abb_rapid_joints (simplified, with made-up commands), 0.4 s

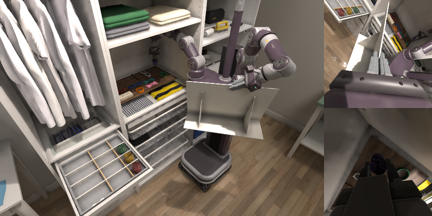R joints 89 44 14 64 -6 53 50, 56 -725 169, -8 -10 -99, -71 71 -2, 45. L joints 50 -7 26 83 -138 -105 -89, 327 284 461, 23 -72 -65, -70 -59 40, 7. Torso joints 803. Base. Camera 1055 679 959, -47 -62 -63, -78 62 -4
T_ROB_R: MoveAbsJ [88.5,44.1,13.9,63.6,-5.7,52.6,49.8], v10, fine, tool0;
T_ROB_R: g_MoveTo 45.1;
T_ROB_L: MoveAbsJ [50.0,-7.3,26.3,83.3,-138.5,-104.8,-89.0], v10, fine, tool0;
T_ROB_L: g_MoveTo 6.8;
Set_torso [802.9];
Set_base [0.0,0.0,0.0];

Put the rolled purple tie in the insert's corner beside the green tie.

T_ROB_R: MoveAbsJ [88.2,43.2,14.3,64.5,-6.0,52.1,50.3], v100, fine, tool0;
T_ROB_R: g_MoveTo 41.4;
T_ROB_L: MoveAbsJ [50.1,-6.1,26.2,82.5,-138.4,-105.0,-88.9], v100, fine, tool0;
T_ROB_L: g_MoveTo 0.0;
Set_base [30.9,25.5,0.0];
